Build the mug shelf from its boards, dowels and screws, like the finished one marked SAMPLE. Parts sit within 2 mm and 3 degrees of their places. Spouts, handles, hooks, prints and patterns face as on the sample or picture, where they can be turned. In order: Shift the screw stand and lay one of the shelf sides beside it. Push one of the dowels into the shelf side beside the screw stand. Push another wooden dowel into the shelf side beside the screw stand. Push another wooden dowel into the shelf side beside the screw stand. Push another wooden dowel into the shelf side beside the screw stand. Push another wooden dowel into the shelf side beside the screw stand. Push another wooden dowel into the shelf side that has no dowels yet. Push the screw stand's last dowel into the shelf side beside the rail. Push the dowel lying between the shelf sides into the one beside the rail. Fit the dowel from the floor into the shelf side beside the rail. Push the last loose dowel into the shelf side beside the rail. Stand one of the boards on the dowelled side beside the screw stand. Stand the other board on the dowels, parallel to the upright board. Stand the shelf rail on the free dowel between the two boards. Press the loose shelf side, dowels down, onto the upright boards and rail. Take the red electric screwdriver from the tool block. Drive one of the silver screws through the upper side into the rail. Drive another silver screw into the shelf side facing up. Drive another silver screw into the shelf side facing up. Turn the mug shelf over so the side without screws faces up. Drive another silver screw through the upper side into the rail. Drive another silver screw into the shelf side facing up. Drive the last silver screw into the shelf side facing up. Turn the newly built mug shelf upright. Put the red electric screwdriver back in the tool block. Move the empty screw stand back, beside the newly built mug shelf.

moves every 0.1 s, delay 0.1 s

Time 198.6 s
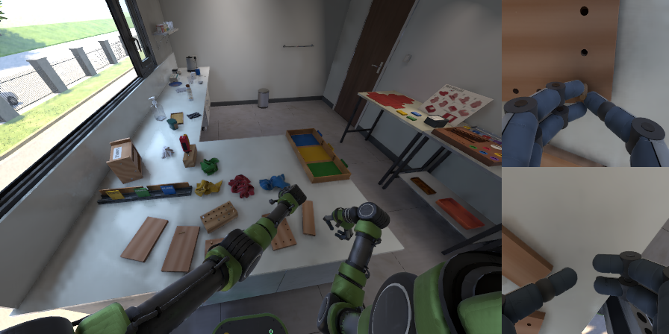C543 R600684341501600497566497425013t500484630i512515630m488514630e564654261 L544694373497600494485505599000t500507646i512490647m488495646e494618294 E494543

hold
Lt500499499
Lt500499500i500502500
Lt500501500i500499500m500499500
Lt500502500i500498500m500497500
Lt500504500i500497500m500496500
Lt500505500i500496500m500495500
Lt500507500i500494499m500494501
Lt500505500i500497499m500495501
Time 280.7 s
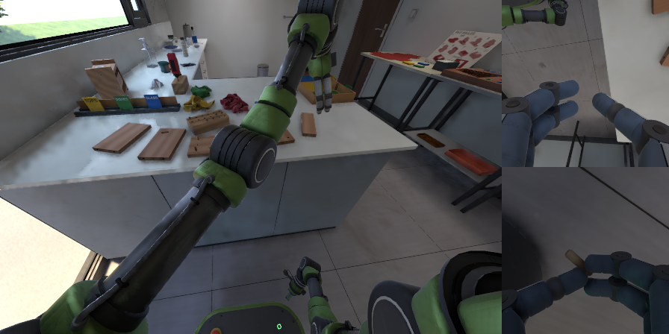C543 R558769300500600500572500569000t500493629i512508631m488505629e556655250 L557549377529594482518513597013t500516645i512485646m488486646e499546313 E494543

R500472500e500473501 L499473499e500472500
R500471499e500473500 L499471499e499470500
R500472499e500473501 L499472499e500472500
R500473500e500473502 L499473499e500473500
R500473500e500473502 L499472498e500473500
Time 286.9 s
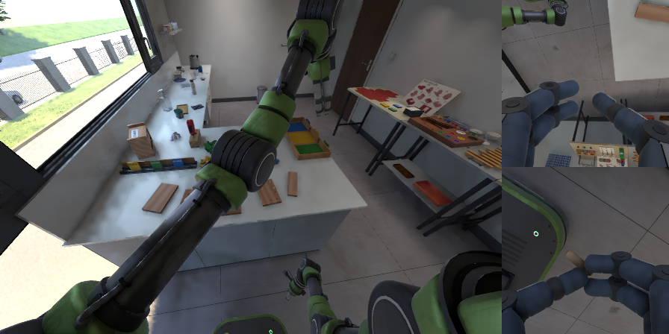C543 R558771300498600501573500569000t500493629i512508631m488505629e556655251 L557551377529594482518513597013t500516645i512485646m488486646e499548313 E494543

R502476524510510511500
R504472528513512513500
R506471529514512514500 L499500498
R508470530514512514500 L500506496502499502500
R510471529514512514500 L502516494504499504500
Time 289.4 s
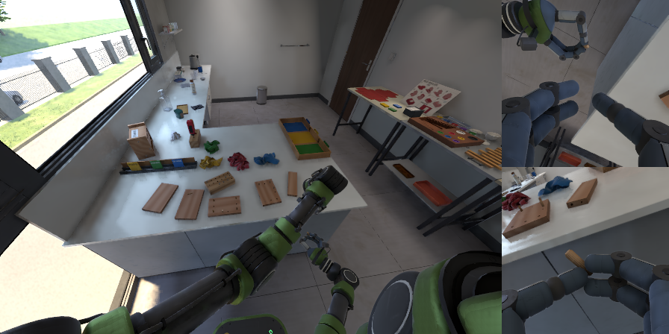C543 R576703347492524597597523502000t500493629i512508631m488505629e545654238 L570654353523597495451517585013t500516645i512485646m488486646e503616287 E494543

R502464497512509505500 L503547486496489491500
R501471496509507504500 L502534489497491492500
R501482497506505503500 L501518493
hold
hold
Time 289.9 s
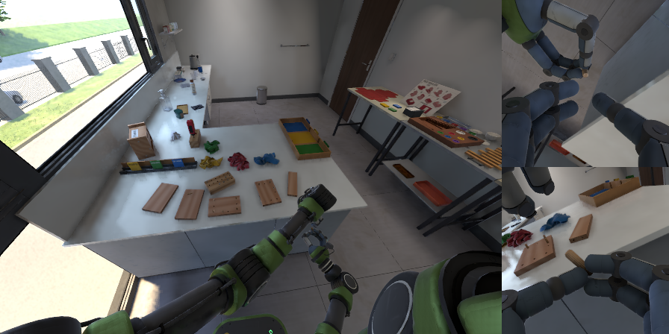C543 R577690347502511599596529495000t500493629i512508631m488505629e541653232 L572671349534594494442526577013t500516645i512485646m488486646e498624282 E494543

hold
hold
L499499499
hold
R498499499
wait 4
B505501500
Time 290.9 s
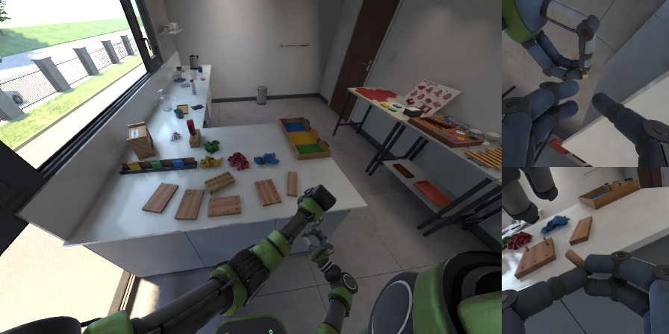C543 R577690347503510599595529494000t500493629i512508631m488505629e540653231 L572671349534594494442526577013t500516645i512485646m488486646e498624282 E494543

B515503501
B527506502
R498500502 B537508503
B546511504
B553512505
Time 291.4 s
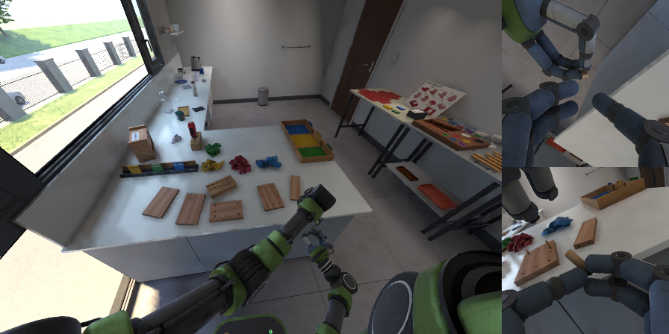C543 R576690347503510599595529494000t500493629i512508631m488505629e541653230 L572671349534594494442526577013t500516645i512485646m488486646e498625281 E494543

B558513505
B560513505
B561514505
B560514505
B557513505
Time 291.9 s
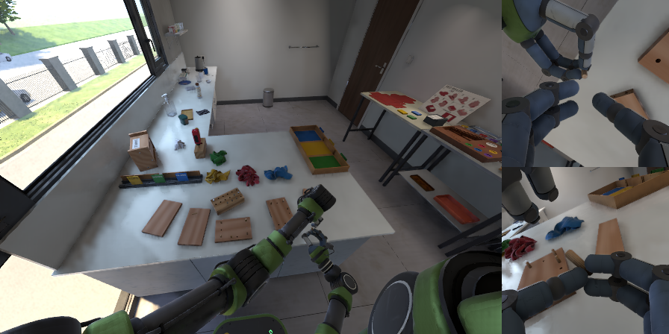C543 R577690346503510599595529494000t500493629i512508631m488505629e541652228 L572671349534594494442526577013t500516645i512485646m488486646e499624279 E494543

B552512504
B545510504
B536508503
B525506502
B514503501
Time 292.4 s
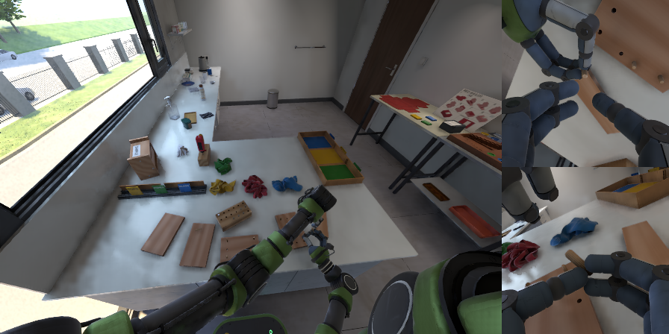C543 R577690345503510599595529494000t500493629i512508631m488505629e541652228 L572671348534594494442527577013t500516645i512485646m488486646e499624279 E494543

hold
hold
hold
hold
R498500502
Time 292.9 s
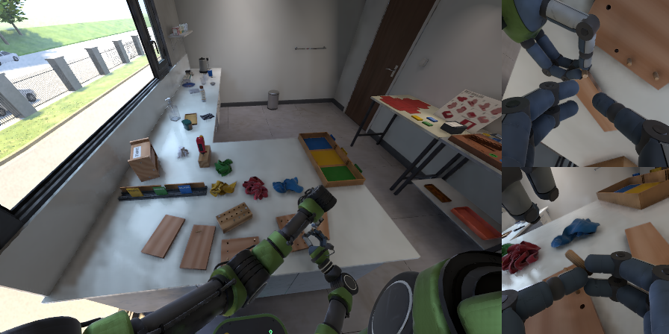C543 R577690347503510599595530494000t500493629i512508631m488505629e540652232 L572671349534594494442526577013t500516645i512485646m488486646e498625283 E494543

hold
hold
hold
hold
hold
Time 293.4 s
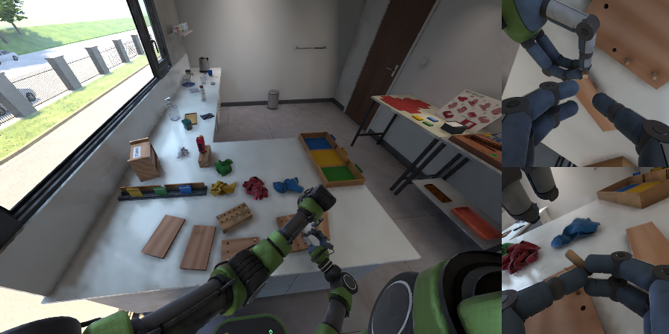C543 R577690346503510599595529494000t500493629i512508631m488505629e540652231 L572671349534594494442526577013t500516645i512485646m488486646e498624282 E494543

hold
hold
L500503499
L502508498500500499500
L503512497
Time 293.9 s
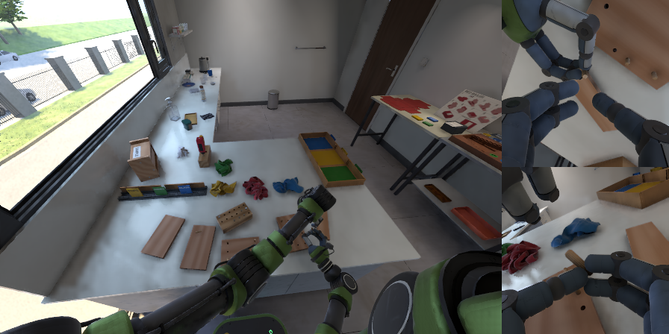C543 R577690346503510599595529494000t500493629i512508631m488505629e540652231 L572672349534594494442526577013t500516645i512485646m488486646e498624282 E494543

L503514496501500498500
L503514496
L503514497
L503513497
L502511498500500499500
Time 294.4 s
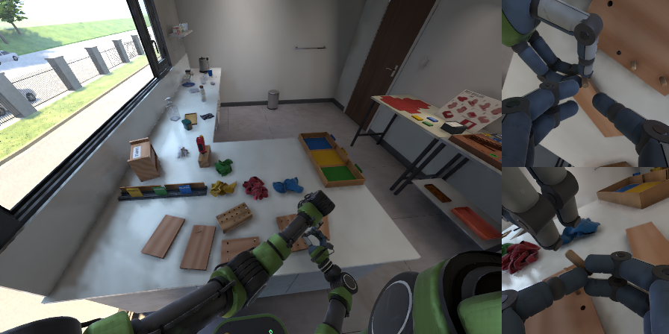C543 R577690346503510599595529494000t500493629i512508631m488505629e540652231 L574678348536593495442527577013t500516645i512485646m488486646e498625281 E494543

L502509498
L502508498
L502507498
L502506498
L501504499
